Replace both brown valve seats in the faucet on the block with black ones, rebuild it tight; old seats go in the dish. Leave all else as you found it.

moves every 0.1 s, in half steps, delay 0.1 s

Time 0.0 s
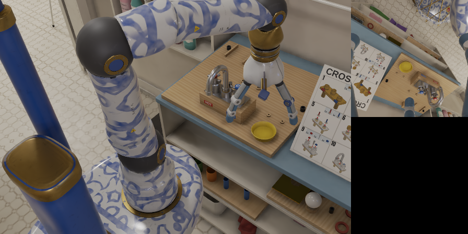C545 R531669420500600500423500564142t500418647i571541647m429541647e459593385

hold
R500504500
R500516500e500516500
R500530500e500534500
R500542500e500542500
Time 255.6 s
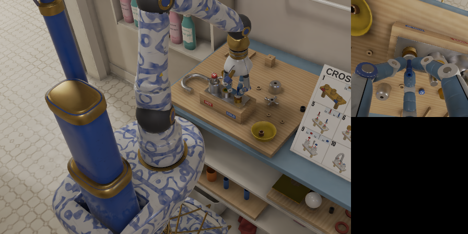C545 R528732508500600500447500585008t500488646i509505647m489507646e473620474

Rt500500501i499500499m504497500
R501498501t500502499i496498497m503498498
R501482501t500505496i491495494m507496495
R503468503t500506496
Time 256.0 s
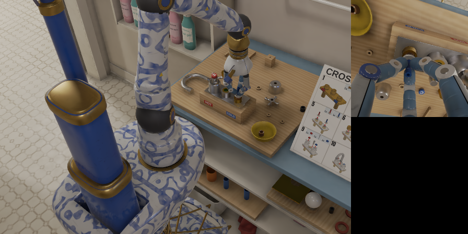C545 R528731508499600500447500585006t500488647i508504647m490506647e473620473

R513478515i493496496
R525496535
R538516553499500499500e520520572
R549532564e529532591
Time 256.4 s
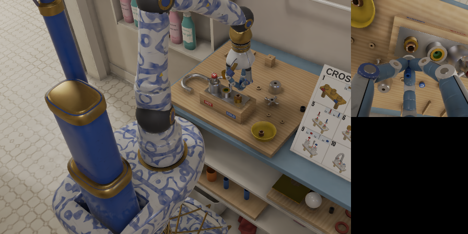C545 R532728513500600500447500585004t500489646i507504646m490506646e475622480

R557546574e541544595
R561552578t500506497i492495495m508495495e548554591
R558550575t500507497i491495495m509495495e547556578
R548544566t500508496i490494494m510494494
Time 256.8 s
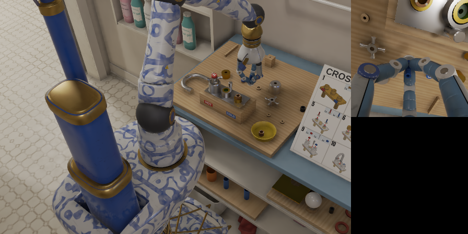C545 R545738530500600499447501585004t500489646i507504646m490506646e485634501

R536532546
R523518528
R512508514
hold
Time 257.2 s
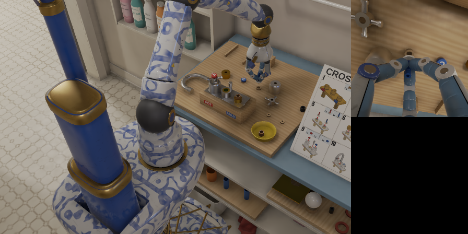C545 R551744539500600499447501585004t500489646i507504646m491506646e490640507

hold
hold
R497508500501500499500
R496518499
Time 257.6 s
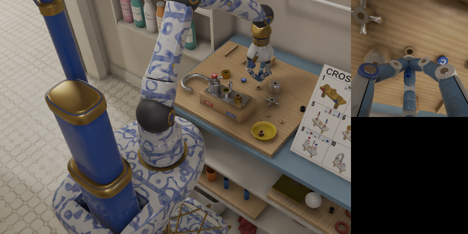C545 R552745539500600500447501585004t500489646i507504646m491506646e490640507

R499526499
R500528500
R500524500
R500518500
